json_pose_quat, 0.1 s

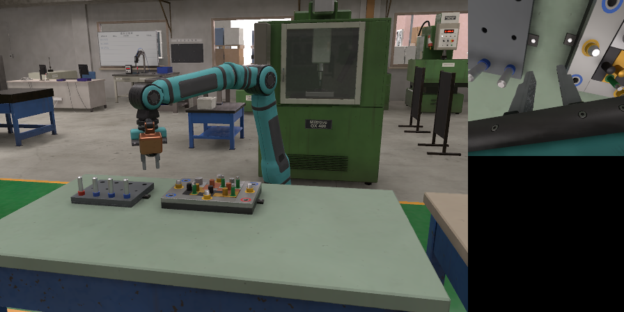R 708 -262 972, 0 1 -100, -61 79 1, 31. Camera 1772 459 1331, -90 -36 -26, -37 93 -1
{"arm": {"position": [0.708, -0.262, 0.972], "rotation": [0.004, -0.321, 0.947, 0.004], "gripper": 0.031}}

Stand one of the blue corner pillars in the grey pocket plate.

{"arm": {"position": [0.742, -0.314, 0.976], "rotation": [0.001, -0.321, 0.947, -0.001]}}
